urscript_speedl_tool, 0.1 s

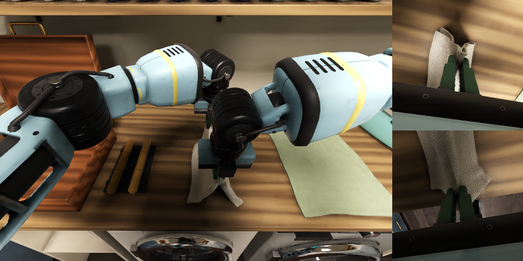R 59 369 242, -1 99 14, 100 1 2, 8. L 51 366 435, 1 99 14, 100 -1 -2, 8. Base. Head 0 42. Camera 504, 0 67 74, 100 0 0

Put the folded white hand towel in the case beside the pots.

speedl(in_tool([0.038, -0.008, -0.177, -0.06, 0.00, 0.07]), a=5) # right
rq_move(244) # right
speedl(in_tool([0.038, 0.034, -0.180, 0.01, -0.03, -0.10]), a=5) # left
rq_move(241) # left
set_base([0.000, 0.000, 0.00])
set_head([0.00, 0.00])
